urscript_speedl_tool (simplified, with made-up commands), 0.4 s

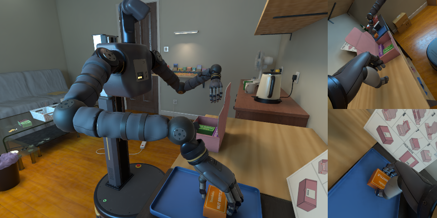R 143 379 366, 0 100 0, 93 0 -37, 51, tips 16 14 124, 21 80 125, 4 80 125, -13 80 122, -28 79 109. L 300 272 1007, 3 98 -19, 32 17 93, 28, tips 15 -25 124, 21 -69 125, 4 -68 125, -12 -69 121, -27 -71 109. Base. Camera 1154, 0 31 95, 100 1 0

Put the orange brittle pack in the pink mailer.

right: speedl(in_tool([0.000, -0.001, -0.107, 0.00, 0.00, 0.00]), a=5)
right: rq_move(159)
right: set_thumb([0.000, 0.000, 0.000])
right: set_index([0.000, 0.000, 0.000])
right: set_middle([0.000, 0.000, 0.000])
right: set_ring([0.000, 0.000, 0.000])
right: set_little([0.004, -0.002, 0.000])
left: speedl(in_tool([0.000, 0.000, 0.000, 0.00, 0.00, 0.00]), a=5)
left: rq_move(181)
left: set_thumb([0.000, 0.000, 0.000])
left: set_index([0.000, 0.000, 0.000])
left: set_middle([0.000, 0.000, 0.000])
left: set_ring([0.000, 0.000, 0.000])
left: set_little([0.000, 0.000, 0.000])
set_base([0.000, 0.000, 0.000])
